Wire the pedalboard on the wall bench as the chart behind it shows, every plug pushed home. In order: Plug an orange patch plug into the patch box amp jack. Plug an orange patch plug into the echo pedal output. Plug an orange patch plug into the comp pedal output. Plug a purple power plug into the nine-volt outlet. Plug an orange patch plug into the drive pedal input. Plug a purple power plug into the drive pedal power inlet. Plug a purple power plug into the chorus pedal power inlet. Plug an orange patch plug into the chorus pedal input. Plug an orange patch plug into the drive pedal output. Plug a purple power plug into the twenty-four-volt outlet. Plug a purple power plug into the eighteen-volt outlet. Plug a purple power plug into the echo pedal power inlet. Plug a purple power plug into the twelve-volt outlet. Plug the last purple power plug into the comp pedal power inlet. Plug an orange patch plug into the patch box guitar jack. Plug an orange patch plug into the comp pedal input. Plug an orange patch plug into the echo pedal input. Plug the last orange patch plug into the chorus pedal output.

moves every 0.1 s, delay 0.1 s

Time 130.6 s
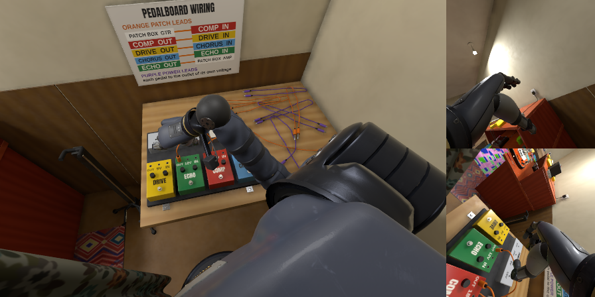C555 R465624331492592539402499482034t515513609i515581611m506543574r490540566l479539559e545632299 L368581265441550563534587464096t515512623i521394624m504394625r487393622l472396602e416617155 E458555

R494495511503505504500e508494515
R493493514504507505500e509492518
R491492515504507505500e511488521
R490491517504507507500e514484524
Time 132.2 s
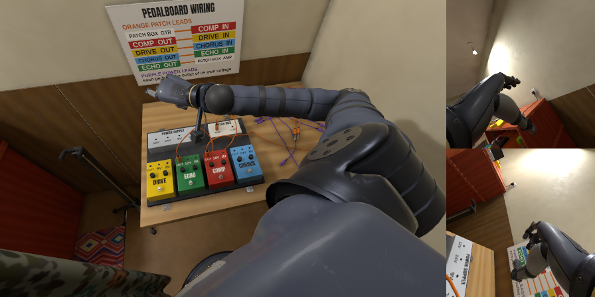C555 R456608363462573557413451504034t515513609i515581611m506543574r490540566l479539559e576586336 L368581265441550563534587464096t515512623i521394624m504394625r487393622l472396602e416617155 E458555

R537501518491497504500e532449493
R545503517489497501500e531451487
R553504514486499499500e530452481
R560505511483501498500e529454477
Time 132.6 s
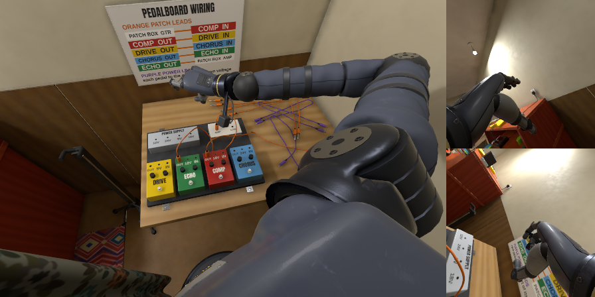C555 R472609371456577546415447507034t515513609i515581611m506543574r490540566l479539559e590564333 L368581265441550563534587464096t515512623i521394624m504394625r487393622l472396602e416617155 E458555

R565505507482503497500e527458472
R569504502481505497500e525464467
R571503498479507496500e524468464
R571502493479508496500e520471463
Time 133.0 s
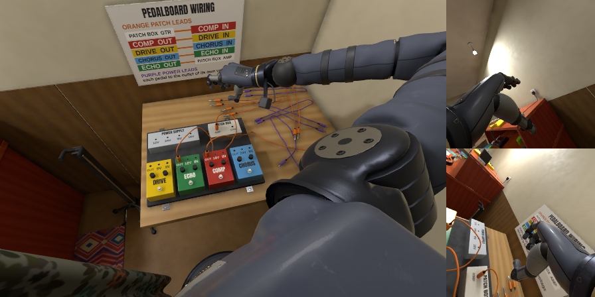C555 R504611373462590522414456527034t515513609i515581611m506543574r490540566l479539559e605543317 L368581265441550563534587464096t515512623i521394624m504394625r487393622l472396602e416616155 E458555

R570502489479510496500e517475463
R566501484479511497500e514479463
R561500481479512497500e511482465
R555499479481512497500e509486467
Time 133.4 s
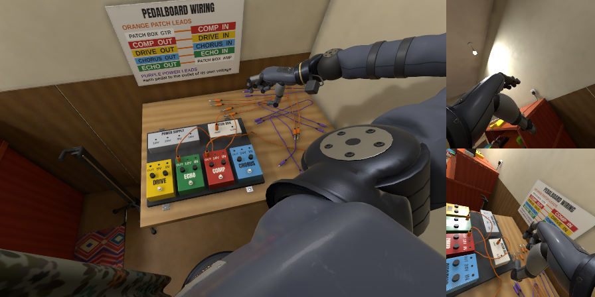C555 R535612367468595499419473551034t515513609i515581611m506543574r490540566l479539559e611533300 L368581265441550563534587464096t515512623i521394624m504394625r487393622l472396602e416617155 E458555

R548499479483511498500e507489470
R542499479484510499500e505492474
R535499480486509499500e504494477
R527499483489508499500e503495481
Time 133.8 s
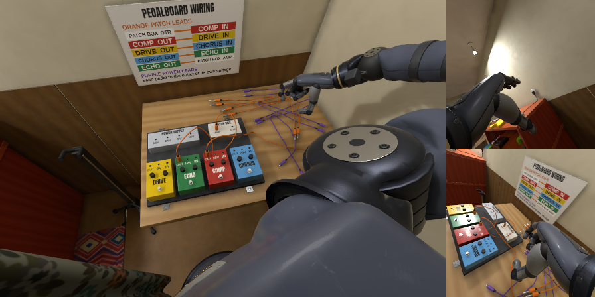C555 R554612358469593482427489568034t515513609i515581611m506543574r490540566l479539559e614530290 L368581265441550563534587464096t515512623i521394624m504394625r487393622l472396602e416617155 E458555

R520500486491506500500e502497486
R514500490493505500500e501498490
R508500495
R503500498
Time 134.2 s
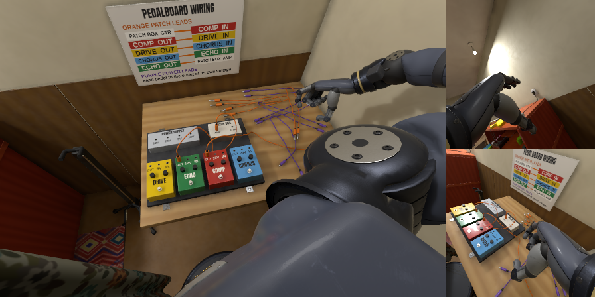C555 R564611351466590472435500576034t515513609i515581611m506543574r490540566l479539559e615529283 L368581265441550563534587464096t515512623i521394624m504394625r487393622l472396602e416617155 E458555

hold
hold
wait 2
R500505500e500505501 L500505500e500505500
R500513500e500513500 L500513500e500513500
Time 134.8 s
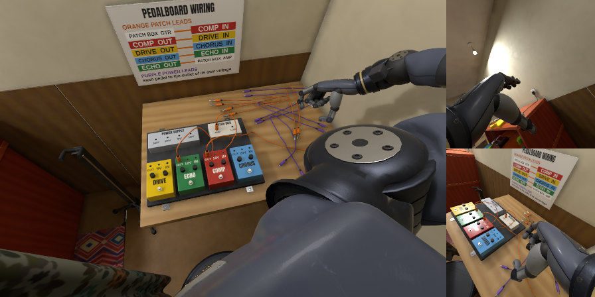C555 R564611351467590472435500576034t515513609i515581611m506543574r490540566l479539559e615529283 L368581265441550563534587464096t515512623i521394624m504394625r487393622l472396602e416617155 E458555

R500520500e500520501 L500521500e501520500
R500525500e500522501 L500525500e503523500
R500525500e500523502 L500525500e504523500
R500522500e500521501 L500521500e502521500
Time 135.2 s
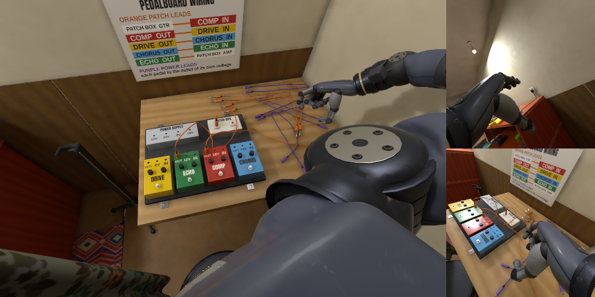C555 R564613351467590472435500576034t515513609i515581611m506543574r490540566l479539559e615529283 L368582265441550563534587464096t515512623i521394624m504394625r487393622l472396602e417617155 E458555

R500519500e500520500 L500519500e500519500
R500515500e500517498 L500515500e496517500
R500507500e499511497 L499508500e494511501
hold
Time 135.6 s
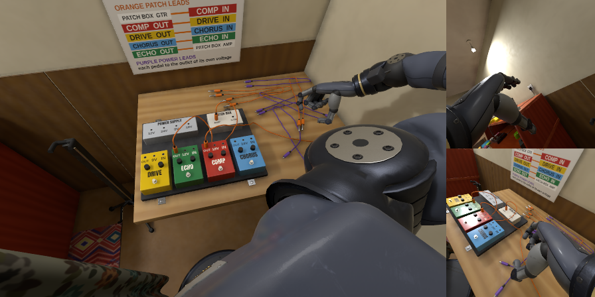C555 R564613351467590472435500576034t515513609i515581611m506543574r490540566l479539559e615530283 L368582265441550563534587464096t515512623i521394624m504394625r487393622l472396602e417617155 E458555

L500499499
hold
hold
R500513500t501504497i501496497
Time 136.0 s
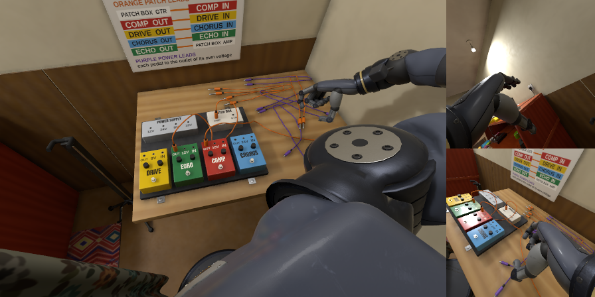C555 R564611351467590472435500576034t515513609i515581611m506543574r490540566l479539559e615529283 L368581265441550563534587464096t515512623i521394624m504394625r487393622l472396602e416617155 E458555

R499526500t502513497i502488497
R499536500
R500544500t501511499i501490499e503524515
R500547500e503528515
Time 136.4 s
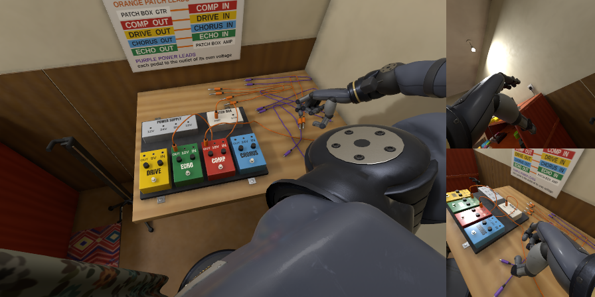C555 R564624351466590472435500576017t517524606i517570608m506543574r490540566l479539559e616537288 L368581265441550563534587464096t515512623i521394624m504394625r487393622l472396602e416617155 E458555

R500545500t499497500i500498499e501527516
R500537500t500501498i501493497m500500498r500500498l500501499e500522513
R500526500500501499500t500499500i500498500m500501500r499500500l500500501
R500513500t501503500m500500501
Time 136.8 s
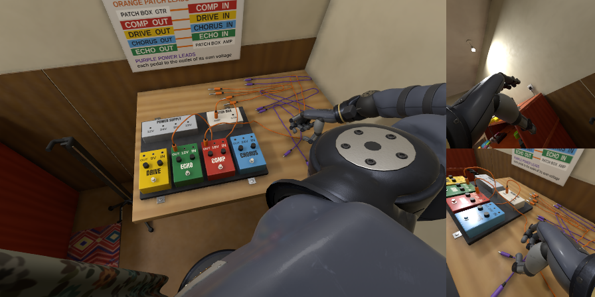C555 R564640351466590472435500576014t517526606i518566607m506543574r490540566l478539559e616545293 L368581265441550563534587464096t515512623i521394624m504394625r487393622l472396602e416617155 E458555

R500504499500500500500t500503500i500498501m500500501l501500500
Rt501509497i502491497m500500497r500500497l501501498
Rt500502500i500499500m500501500r501500500l501500500 L500500500
R499502499t500498501i499504501m500500501l500500501
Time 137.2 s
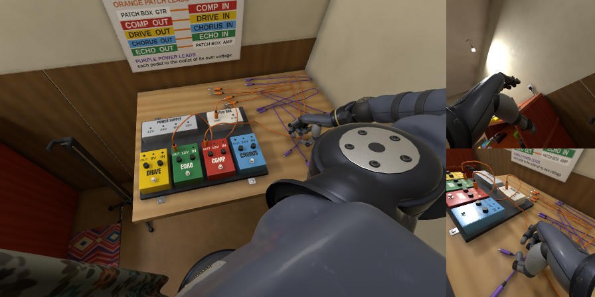C555 R564644351466590472435500576004t518532605i519559606m506544572r490540565l479540558e616547295 L368581265441550563534587464096t515512623i521394624m504394625r487393622l472396602e416617155 E458555

R492512491500503499500t500496502m500500502
R486523483500506499500
R487524485500505500500
R491521492
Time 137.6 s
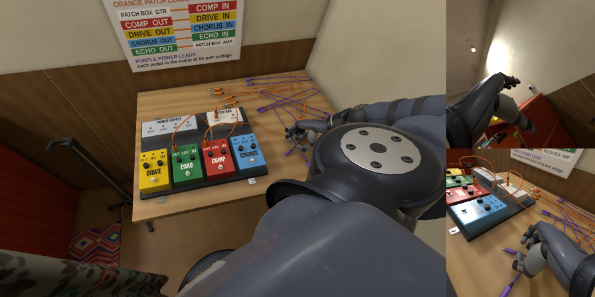C555 R560650346465590473440501580010t518529606i517565608m506544574r490540566l479539560e617551294 L368581265441550563534587464096t515512623i521394624m504394625r487393622l472396602e416617155 E458555

R495515497
R497510498
R499506499
R500504499
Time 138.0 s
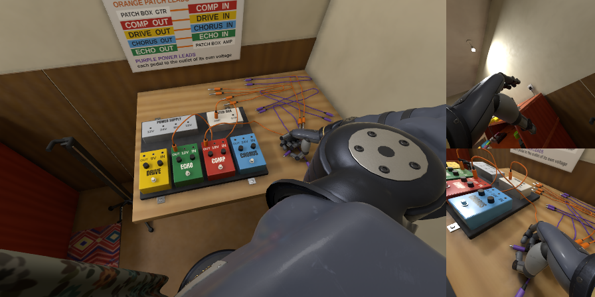C555 R558656345465590473440500580010t518529606i517565608m506544574r490540566l479539560e616554295 L368581265441550563534587464096t515512623i521394624m504394625r487393622l472396602e416617155 E458555

hold
hold
hold
Rt500505500i501495500
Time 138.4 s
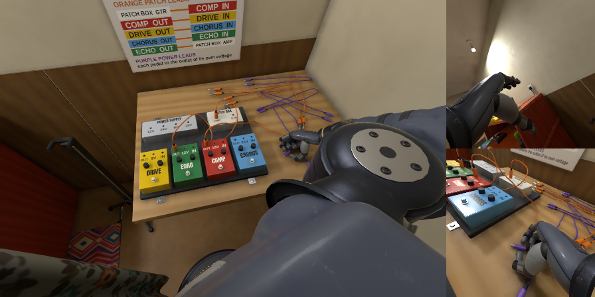C555 R558657345465590474440500580010t518529606i517565607m506544574r490540566l479539560e616555296 L368581265441550563534587464096t515512623i521394624m504394625r487393622l472396602e416617155 E458555

hold
hold
Ri500495500
hold
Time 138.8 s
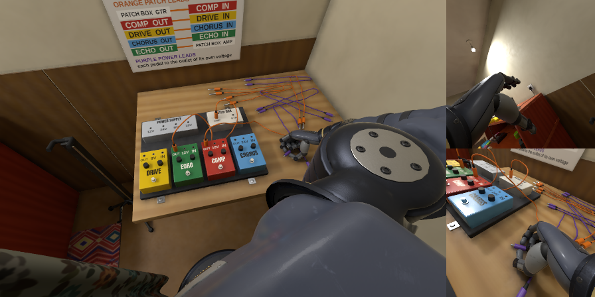C555 R558657345465590474440500580003t518534606i518560607m506544574r490540566l479539560e616555296 L368581265441550563534587464096t515512623i521394624m504394625r487393622l472396602e416617155 E458555

Rt499501500i500496500
Rt499502500
Rt500500499i500499499l500500499
Rt500502498i501497498m500500497r500500497l500500497
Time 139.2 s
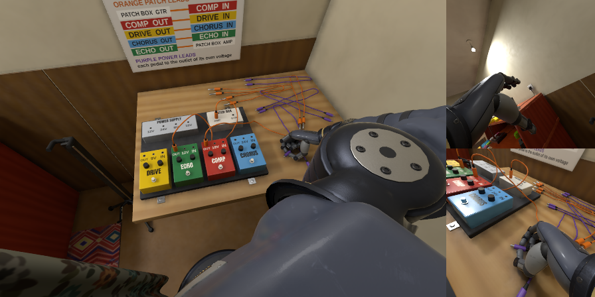C555 R558657345465590474440500580001t518534606i518557608m506544574r490540566l479539560e616555296 L368581265441550563534587464096t515512623i521394624m504394625r487393622l472396602e416617155 E458555

Ri501496498l501500497
Rt500502499i500497499m500500497r500500497
Rt500501500i500498500m500500497r500500497l501501498
Rm500500497l500500498
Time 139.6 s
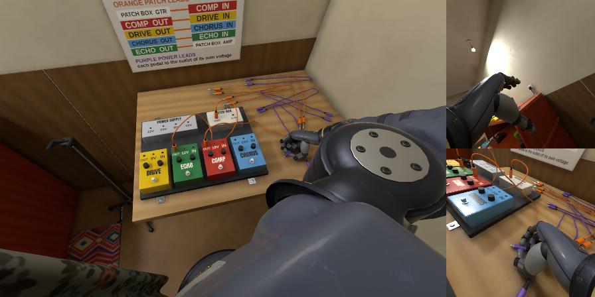C555 R558657344465590474440500580000t518535605i519556607m506544571r491540563l479539557e616555295 L368581265441550563534587464096t515512623i521394624m504394625r487393622l472396602e416617155 E458555

Rm500500497r499501498l500501498
hold
R500498500t500503498i501496498
R499495500t500507497i501493497m500500499r500501499l500500499
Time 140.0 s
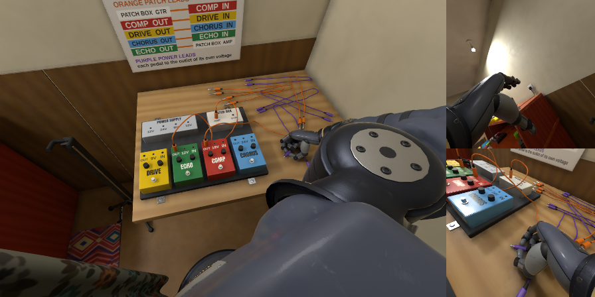C555 R558657345465590474440500580000t518535606i519556607m507544568r490541561l479540555e616555295 L368581265441550563534587464096t515512623i521394624m504394625r487393622l472396602e416617155 E458555

R500488501t501508496i502492495m500501498r500501498l500501498
R501480501t501509496i502491495m500500497r500501497e501487494
R502473502t501510496m500500497l500501498e502482490
R504469503m500501497r500501498
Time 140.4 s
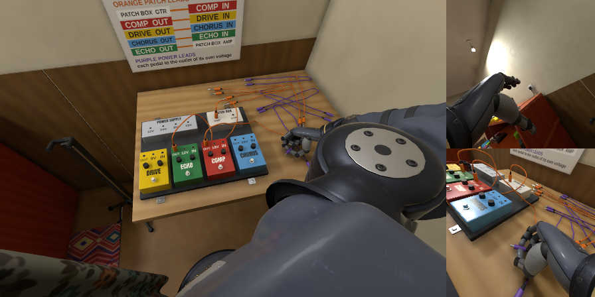C555 R558652345465590474440500580000t518535606i520555607m507544566r490542559l478541553e617551294 L368581265441550563534587464096t515512623i521394624m504394625r487393622l472396602e416617155 E458555

R504475502r500501498l500500498
R501489501500499500500t501510494i500490494
Rt501510495i500491495r500501499
Rt501509495
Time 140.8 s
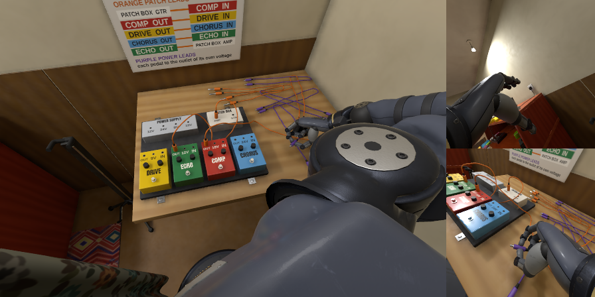C555 R559642346466590474440500580000t518535606i520556608m507545563r490543556l478542551e617544291 L368581265441550563534587464096t515512623i521394624m504394625r487393622l472396602e416617156 E458555

hold
hold
hold
R502490496502496498500
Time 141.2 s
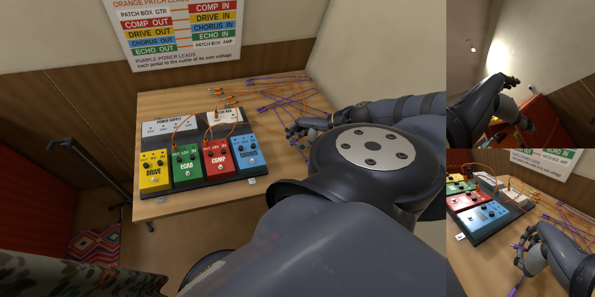C555 R559642346465590473440500580000t518535606i520556608m507545563r490543556l478541551e617544291 L368581265441550563534587464096t515512623i521394624m504394625r487393622l472396602e416617155 E458555

R505479492504492496500
R506470489505489495500
R506464488506486494500
R506463493508484494500t501510494i501490494
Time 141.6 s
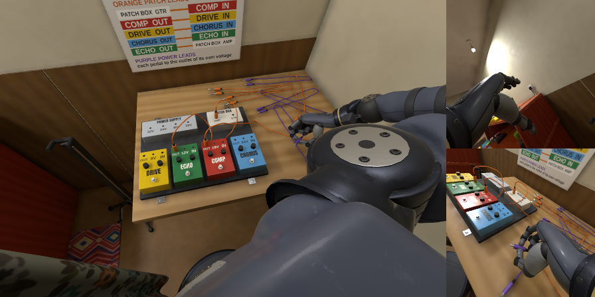C555 R561634343473593475432500573000t518535606i520556608m507545563r490543556l478541551e616537287 L368581265441550563534587464096t515512623i521394624m504394625r487393622l472396602e416617155 E458555

R505463500508484495500t501512493i501488493e497482484
R503464507508485495500t502514492i501486491e497487490
R501465514508485495500t502516490i500484489e498491495
R500466519508484496500t503516491i502485490
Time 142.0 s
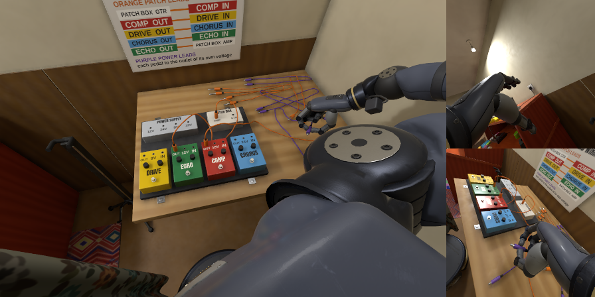C555 R564618343486597482416498555000t518536606i520555608m507545563r490543556l478541551e615527281 L368581265441550563534587464096t515512623i521394624m504394625r487393622l472396602e416617155 E458555

R499467524509485496500t502511494i502490493m500500499r500501499l500501500
R496467526509485496500t501509496i501491495
R494468526509485497500r500500499
R492469525509485498500
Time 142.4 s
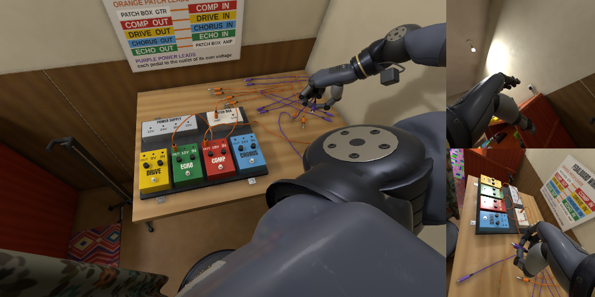C555 R563602355497600495405498531000t518536606i519555608m507545562r490544555l478542550e614526285 L368581265441550563534587464096t515512623i521394624m504394625r487393622l472396602e416617155 E458555

R489470525510485498500t501510495i502490494m500500501r500499500
R485472526510485498500t501509495i502491494e498509521
R482473526510485499500
R479475524510485500500
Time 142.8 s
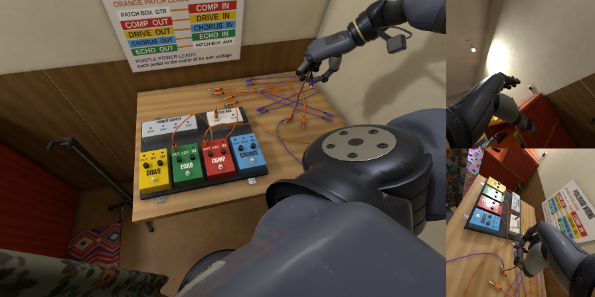C555 R559590365499600507401498510000t518536606i519555608m507545562r490543555l478542550e613528291 L368581265441550563534587464096t515512623i521394624m504394625r487393622l472396602e416617155 E458555

R476478522510484500500t501511494i502489493
R472482520510484501500t502513493i503487492
R469486517510485502500t501511494i501489493
R467490513510485503500t502513492i501487491
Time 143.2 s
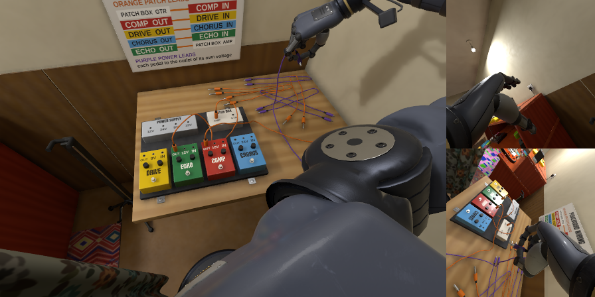C555 R548580375495598522401498486000t518536606i521555608m507545563r490543555l478542550e610532303 L368581265441550563534587464096t515512623i521394624m504394625r487393622l472396602e416617155 E458555

R464494509510485504500t501511494i501489493
R461498506509485504500t501510495i499490493
R458501503509485504500t501509495i501491494
R458502503509485505500t501510495i501490494
